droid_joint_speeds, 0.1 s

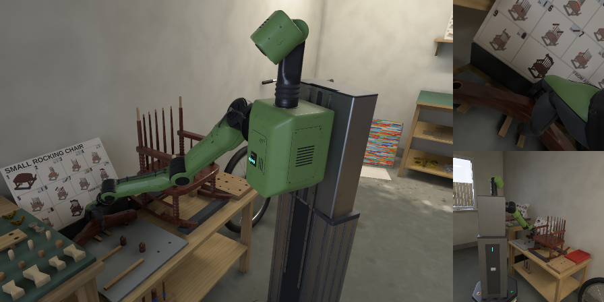R joints 28 31 45 -51 50, 545 -544 32, 0 0 -100, 51 -86 0, 52, tips 15 13 124, 24 81 125, 6 80 125, -10 40 66. Torso joints 662. Base. Camera 557 646 838, -42 -82 -39, -89 45 3

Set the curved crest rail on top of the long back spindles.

[0.00, 0.00, 0.00, 0.00, 0.00, 0.51, -0.001, 0.053, 0.000, 0.001, -0.040, -0.001, 0.000, -0.042, 0.000, 0.000, 0.000, 0.000, 0.000, 0.000, 0.000, 0.00]
